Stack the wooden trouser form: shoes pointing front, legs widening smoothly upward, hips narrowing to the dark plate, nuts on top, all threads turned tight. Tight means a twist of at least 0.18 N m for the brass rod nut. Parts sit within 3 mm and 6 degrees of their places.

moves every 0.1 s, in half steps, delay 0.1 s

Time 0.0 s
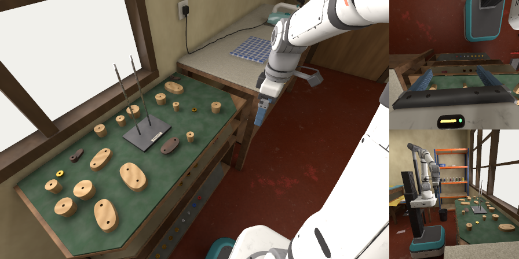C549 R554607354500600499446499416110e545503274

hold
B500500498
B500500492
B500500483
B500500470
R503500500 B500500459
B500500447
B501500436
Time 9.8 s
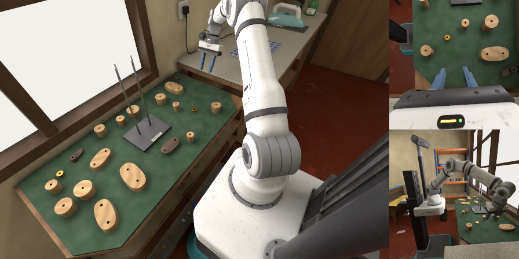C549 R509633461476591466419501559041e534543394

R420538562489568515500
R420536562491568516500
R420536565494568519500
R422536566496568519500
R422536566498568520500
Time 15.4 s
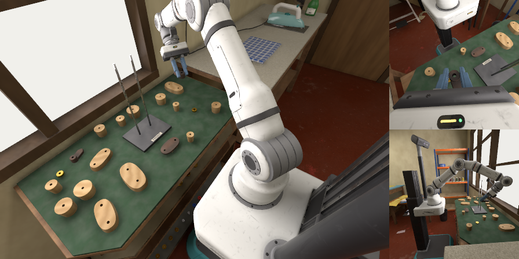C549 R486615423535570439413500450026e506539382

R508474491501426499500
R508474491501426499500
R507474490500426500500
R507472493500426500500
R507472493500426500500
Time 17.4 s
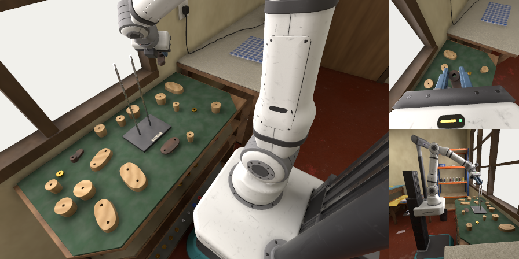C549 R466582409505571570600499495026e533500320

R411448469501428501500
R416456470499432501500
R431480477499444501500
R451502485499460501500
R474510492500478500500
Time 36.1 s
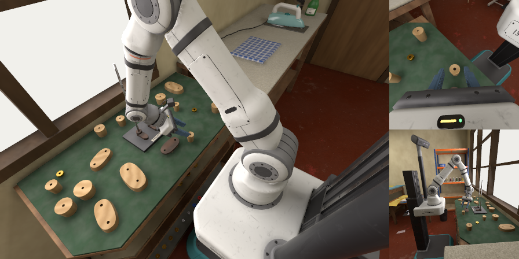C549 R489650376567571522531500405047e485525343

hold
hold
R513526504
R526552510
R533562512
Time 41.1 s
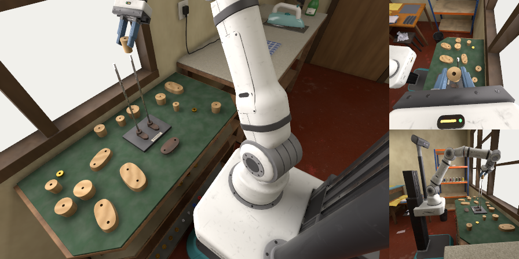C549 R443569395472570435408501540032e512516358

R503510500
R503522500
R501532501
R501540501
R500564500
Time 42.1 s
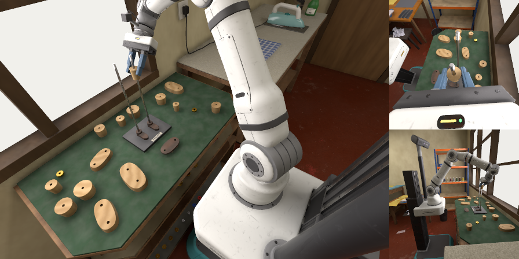C549 R443598395472570434408501540032e509520362

R500622500
R500620500
R500622500
R500620500
R501620501
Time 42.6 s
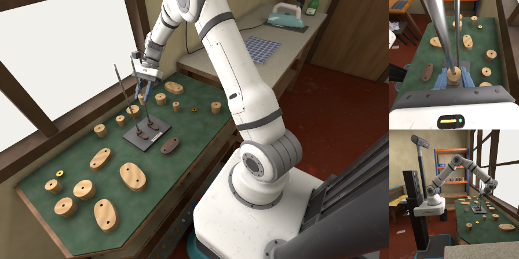C549 R443629395472570434408501540032e503530371

R501616501
R501598501
R500574500
R500544500
R500520500500500500516
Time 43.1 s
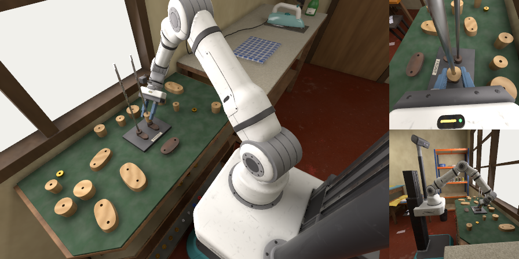C549 R443653395472570434408501540032e497544380

R500506500
hold
hold
hold
hold
hold
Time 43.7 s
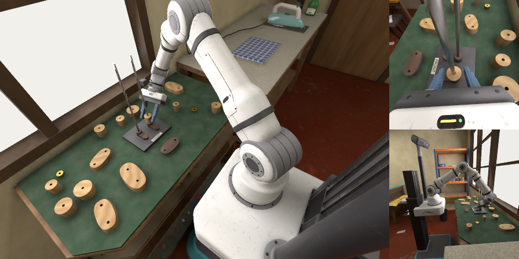C549 R443655395472570434408501540048e496545381

hold
R514484529
R531468554503502500500
R557460548513510495500
R575462513521516489507
R575468466528522485500
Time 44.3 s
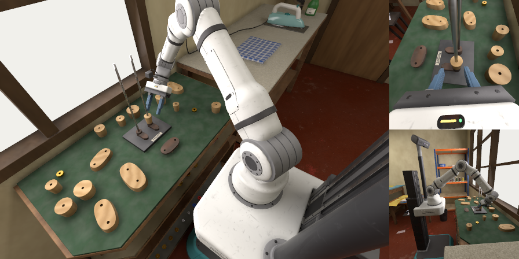C549 R451649403471574439410500544048e501542382

R564478434529524483500
R535488407526522484500
R506494396521518484500
R477500396514514488500
R456504398510510493500
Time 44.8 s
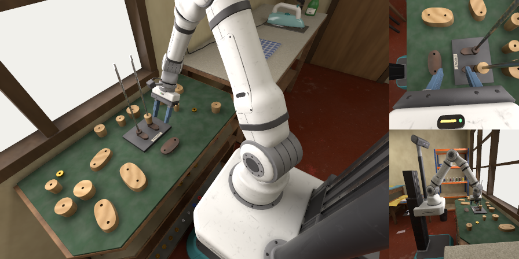C549 R460645384473588462420501559055e510520362

R442506401507508496500
R435508406503506497500
R428508410
R424510415500502500500
R418508418499502501500
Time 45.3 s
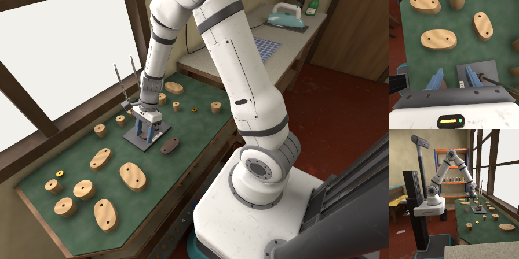C549 R445647360474591468423501564055e502516348

R414506422496500504500
R407506429492498506500
R402506435490496507500
R396506441489494509500
R394504447488494510500
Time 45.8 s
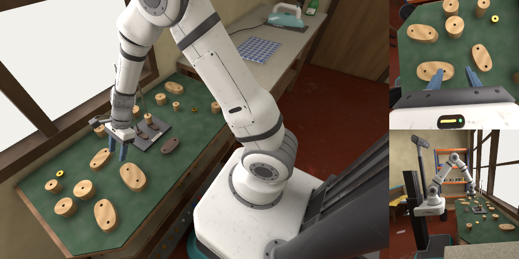C549 R423649342472589463422501563055e489520340

R390504454486492512500
R387502460485490513500
R386502464483490512500
R387502466483490512500
R387502466483490512500
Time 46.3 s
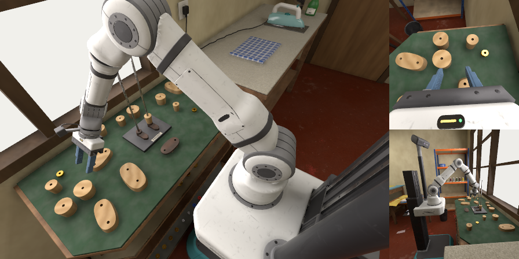C549 R395650330467581451418501557055e475532338

R390502465482490513500
R401502471485490510500
R421502479488492510500
R454498487
R483498498
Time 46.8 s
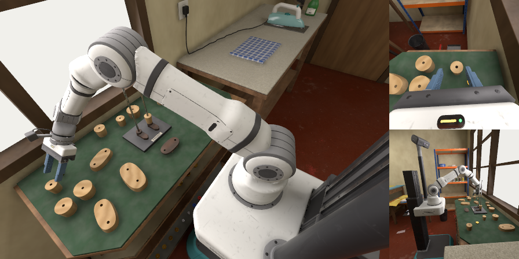C549 R372651323465572439413501550055e462549337

R499498501499500501500
hold
hold
R493524490
R485550478
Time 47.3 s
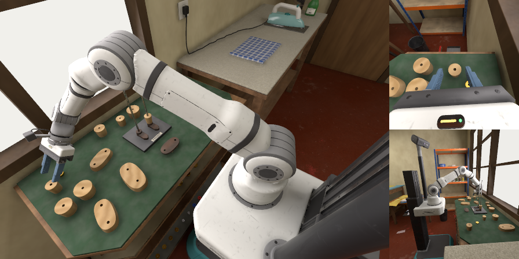C549 R371651323465571439413500550055e461551337

R481564471
R484554474500500500477
R491532483
R497516492
hold
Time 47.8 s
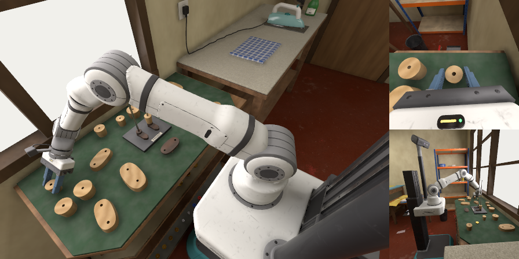C549 R367663317465571439413500550042e455560335

hold
hold
R500500500500500500492
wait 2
R503466503
R505432510
R514406529
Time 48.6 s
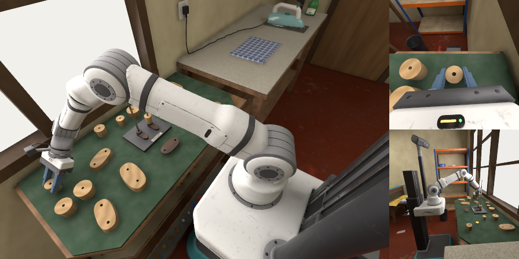C549 R367660317465571439413500550039e456559335

R526410549
R532414568
R536416575499502499500
R538418579
R538418579
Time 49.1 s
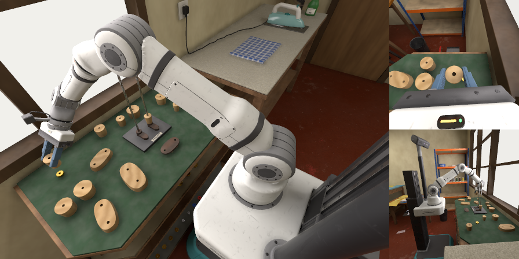C549 R374638332464570439414501551039e465544340

R539418578
R538418577
R538418577
R537420578500502500500
R537418578
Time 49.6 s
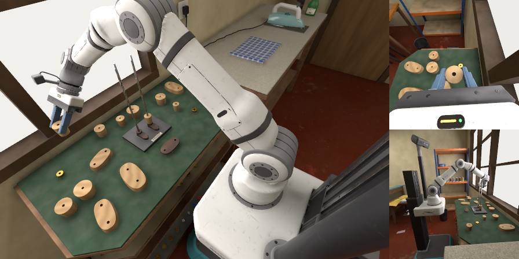C549 R383617351464571439414501551039e477535347

R538418577
R541420576
R546420576
R556422572
R563424567
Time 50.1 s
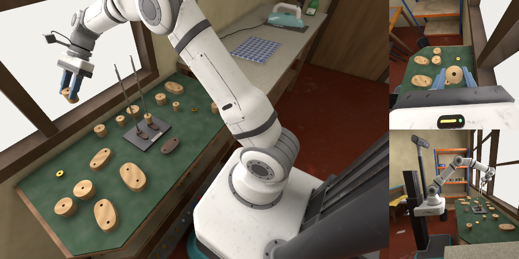C549 R394597371464570439414501552039e486529353

R570428560
R577432555
R585434550
R593438544501498499500
R599444538
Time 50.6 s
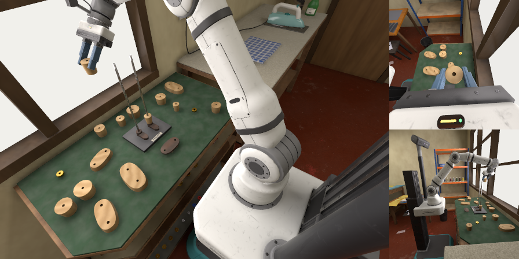C549 R413580385463570439415500552039e498522356

R600448533500498500500
R599452532500498500500
R597460531
R579480524
R556502517499498499500
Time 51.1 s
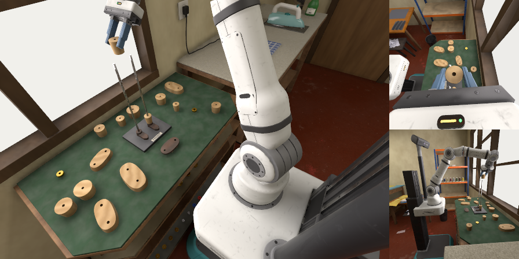C549 R437568393464571439414500551039e512515355

R527510509
hold
hold
hold
hold
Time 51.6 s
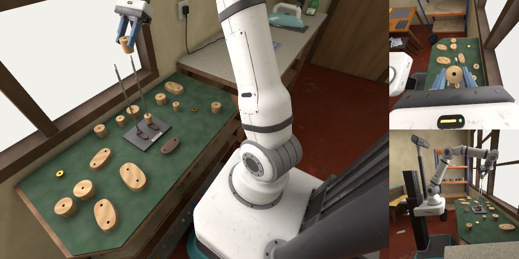C549 R443569395465571438414501550039e515514355

R500510500
R500520500
R500530500
R499534501
R500550500
R500568500
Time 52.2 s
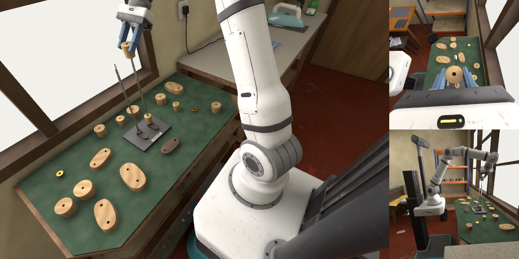C549 R443574395465570438414501550039e515514356

R500588500
R501602501
R501608501
R500610500
R500608500
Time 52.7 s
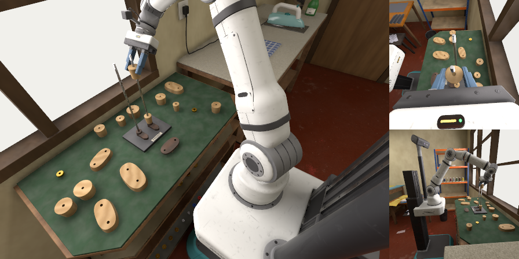C549 R443596395465570438413501550039e511518360

R500610500
R501608501
R500608500
R500606500
R500602500
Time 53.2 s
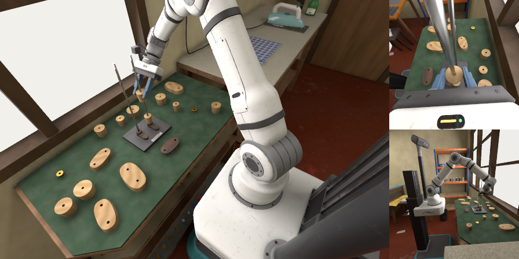C549 R443624395465570438413501550039e505527369

R500586500
R501564501
R500536500
R500518500501500501516
hold
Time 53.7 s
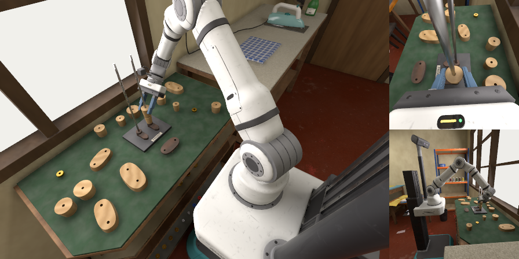C549 R443643395465570438414501550039e501536376

hold
hold
hold
hold
hold
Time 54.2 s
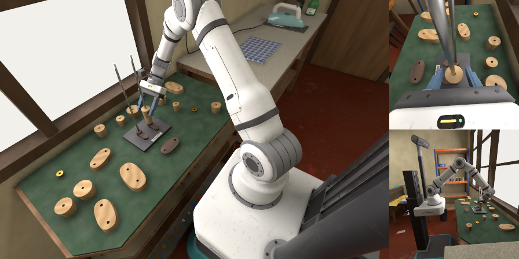C549 R443644395464570439413500550055e501536376

hold
R516486526
R534474554500500500507
R559470569
R574480564
R589496551
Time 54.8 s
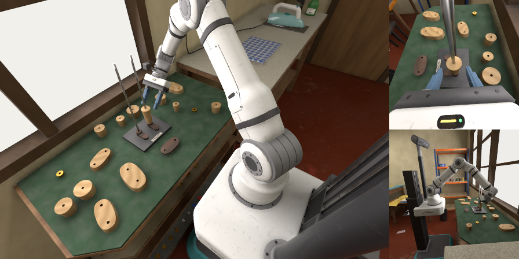C549 R449640403464570439414500550061e505536379

R600510539
R606518530
R609518530
R609518530
R607518529
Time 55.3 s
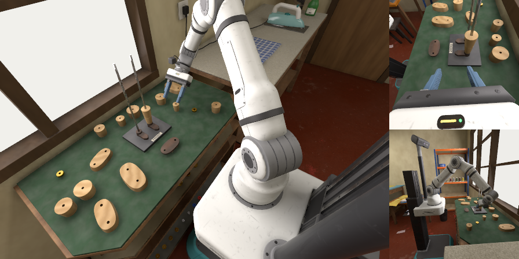C549 R473641414464570439414500550062e518537385

R607518529
R606518530
R607518532
R606518530
R607520529
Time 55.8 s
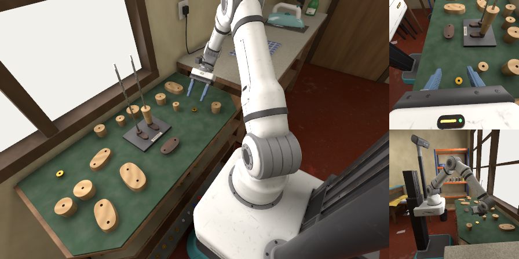C549 R500646421464570439414500550062e532539391

R604518529
R591516525
R571512520
R541508511500498497500
hold
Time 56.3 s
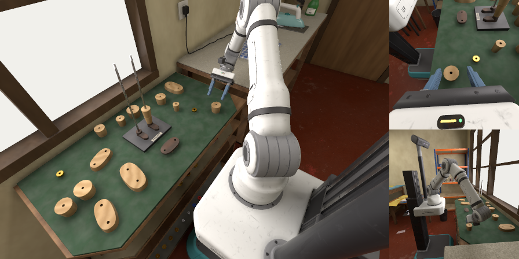C549 R524650428464570438414500550062e545545396

hold
hold
hold
R493524488
R486550474
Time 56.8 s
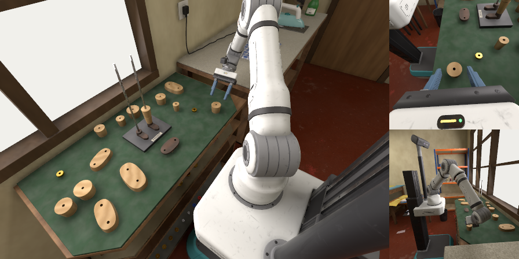C549 R526651428465570438413501550062e545545396

R483562468
R484552474500500500477
R490534482
R494516492
hold
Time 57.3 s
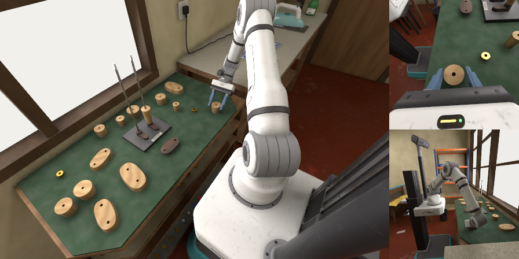C549 R522663422465570438413501550049e543549399

hold
hold
R500500500500500500492
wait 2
R499466499
R491432497
R474406492501500501500
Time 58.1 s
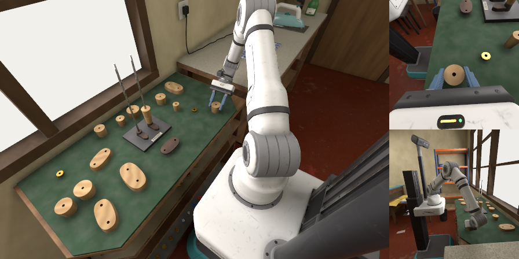C549 R522661422465570438413501550046e543548398

R457402484
R443402482
R436402478
R433404478
R431404480
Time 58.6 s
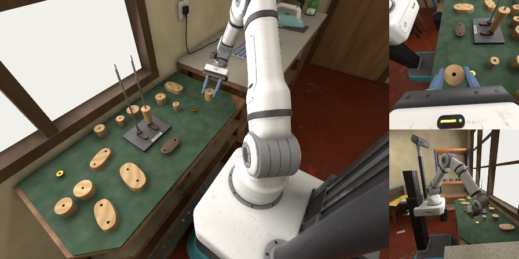C549 R511637419465571438413500550046e538533386

R430404478
R430404478
R431404477
R431404477499502501500
R430406478
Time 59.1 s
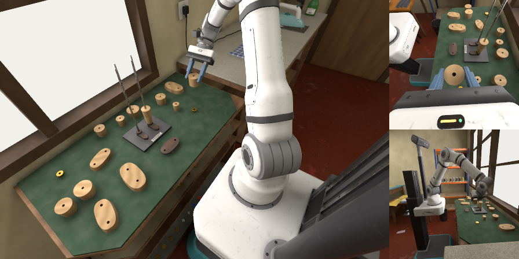C549 R494613413465571438413500550046e531521373

R430406478
R427408476500500500500
R424410473
R420416472
R417420472
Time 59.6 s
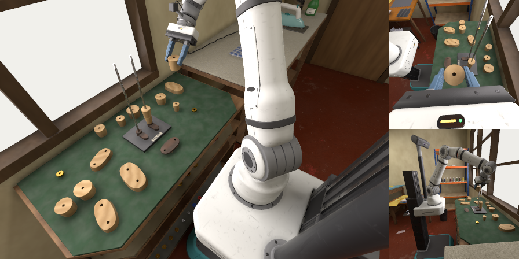C549 R476590407465571439413501550046e526514362

R416424470
R413426468
R410434465
R411446463
R427472470499500501500
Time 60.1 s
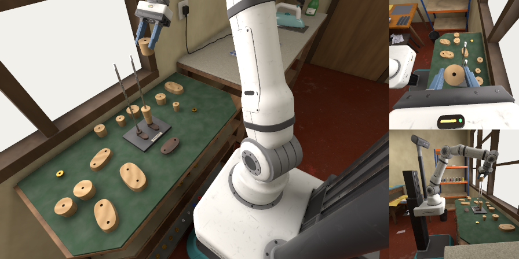C549 R454572400465571439413501550046e520513356

R447494478
R471504490
hold
hold
hold
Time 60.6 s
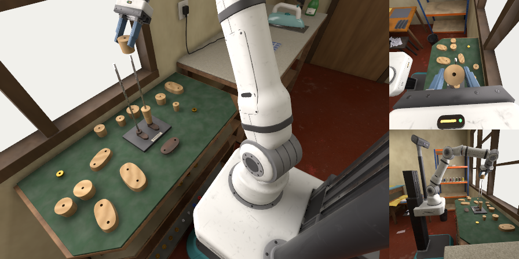C549 R442568395465571438413501550046e515514355

hold
R500510500
R501522499
R501530499
R500534500
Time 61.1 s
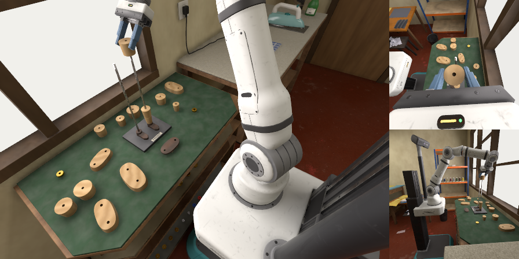C549 R443571395465570438413501550046e515514355

R501550501
R501570501
R500590500
R500602500
R500608500
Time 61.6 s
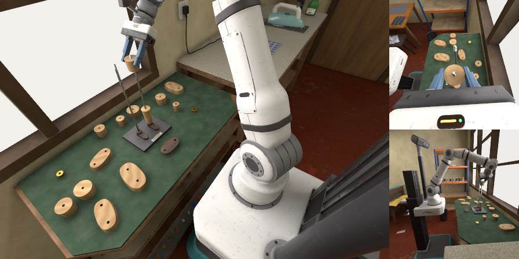C549 R443588395465570438413501550046e513516358

R499608501
R500608500
R500610500
R501608501
R501602501
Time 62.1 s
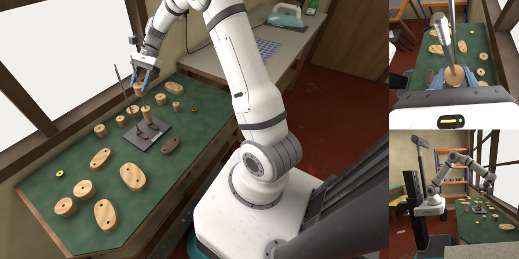C549 R443615395465570438413501550046e508523365

R501584501
R500564500
R500538500
R500518500500500500515
hold
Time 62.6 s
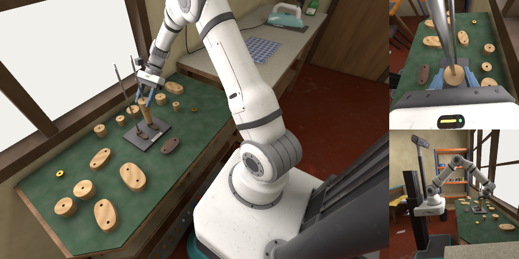C549 R443632395465570438413501550046e503530372

hold
R500500500
hold
hold
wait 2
R515486528
